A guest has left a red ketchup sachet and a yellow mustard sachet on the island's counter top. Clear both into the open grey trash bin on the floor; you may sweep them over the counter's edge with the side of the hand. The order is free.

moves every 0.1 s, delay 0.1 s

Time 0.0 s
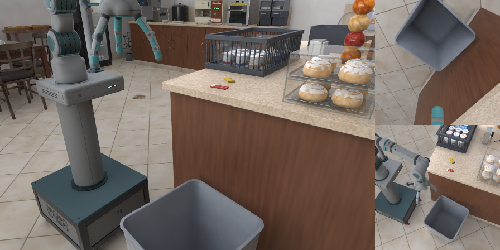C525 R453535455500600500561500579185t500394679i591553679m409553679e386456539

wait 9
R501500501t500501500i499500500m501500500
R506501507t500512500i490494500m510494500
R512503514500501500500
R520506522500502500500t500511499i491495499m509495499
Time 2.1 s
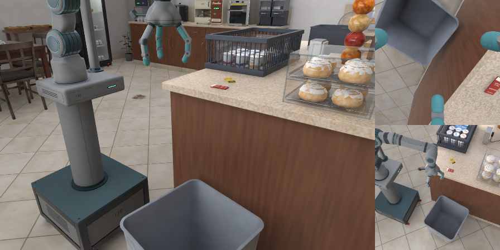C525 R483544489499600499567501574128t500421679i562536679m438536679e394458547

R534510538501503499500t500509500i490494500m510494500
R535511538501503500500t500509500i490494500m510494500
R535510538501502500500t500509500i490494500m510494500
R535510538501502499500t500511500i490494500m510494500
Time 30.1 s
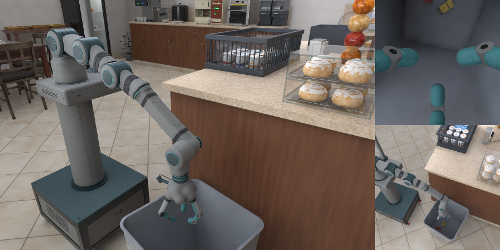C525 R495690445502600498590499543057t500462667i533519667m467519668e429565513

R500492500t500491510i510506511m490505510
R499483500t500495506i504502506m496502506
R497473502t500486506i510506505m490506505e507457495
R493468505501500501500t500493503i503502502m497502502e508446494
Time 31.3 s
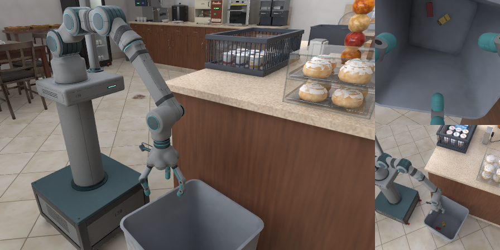C525 R477660458501600499590499544126t500427679i563536679m437536679e428514514

R486492510501500501500t500482500i518510500m482510500
R492497505t500472500i523513501m477513501
hold
R500499500t500488500i512507499m488507499
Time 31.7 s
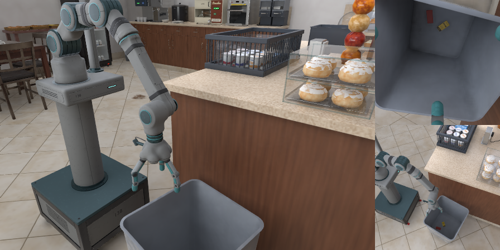C525 R471658461501600500590500544175t500401680i583548680m417548680e425506516

Rt500497500
Rt500499500
hold
hold
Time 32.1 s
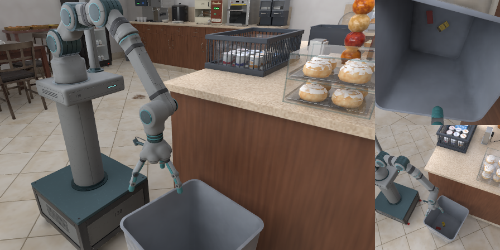C525 R471657461500600500590500544185t500394679i591553679m409553679e425506516

Rt500501500
hold
hold
hold
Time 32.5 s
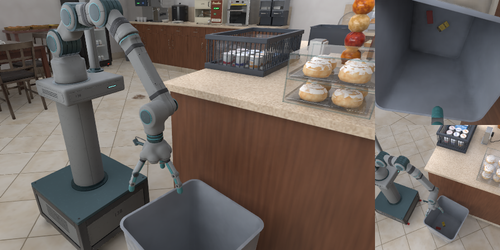C525 R471657461500600500590500544185t500395679i591553679m409553679e425506516

hold
hold
hold
hold
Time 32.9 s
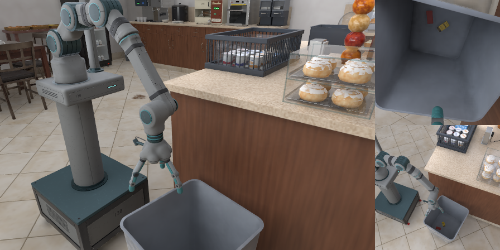C525 R471657461500600500590500544185t500395679i591553679m409553679e425506516

done
